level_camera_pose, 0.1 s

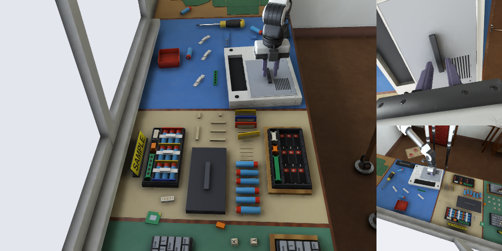R 223 851 1130, -1 100 0, 100 1 -2, 26. Base. Camera 1679, -5 69 72, 100 8 0
R556713532499600500600501498026 B500500500

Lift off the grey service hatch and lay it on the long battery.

R556713532500600499600500499026
